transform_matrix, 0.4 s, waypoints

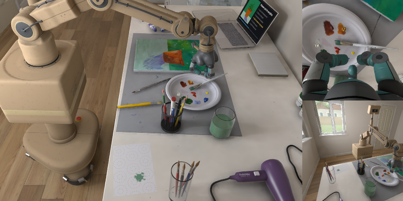R 795 -98 92, 7 -6 -100, 99 -10 8, 24, tips 0 -22 110, 19 11 109, -19 11 109. Camera 560 -1014 788, 0 72 -69, 100 2 1
matrix: 0.103 0.992 0.072 0.795 0.993 -0.099 -0.056 -0.098 -0.049 0.077 -0.996 0.092; gripper: 0.024; thumb: 0.000 -0.022 0.110; index: 0.019 0.011 0.109; middle: -0.019 0.011 0.109

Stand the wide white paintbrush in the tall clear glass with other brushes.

matrix: 0.117 0.987 0.115 0.798 0.991 -0.123 0.048 -0.084 0.062 0.108 -0.992 0.082; thumb: 0.000 -0.021 0.110; middle: -0.020 0.011 0.109
